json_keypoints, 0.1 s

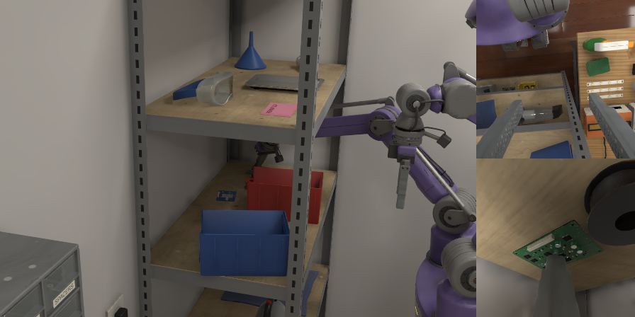R 670 -531 22, 38 -44 -82, 77 64 1, 0. L 151 199 259, 0 0 -100, 0 100 0, 80. Camera 205 1534 796, 24 -91 -33, -96 -26 2
{"right": {"points": [624.8, -478.3, 119.5, 662.2, -537.4, 21.5, 677.5, -524.5, 21.6]}, "left": {"points": [150.7, 199.4, 379.2, 150.7, 249.4, 259.2, 150.7, 149.4, 259.2]}}

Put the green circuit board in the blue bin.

{"right": {"points": [593.4, -480.2, 118.9, 629.4, -539.8, 20.6, 645.7, -526.0, 20.6]}, "left": {"points": [150.9, 199.2, 379.3, 151.0, 249.2, 259.3, 150.9, 149.2, 259.2]}}
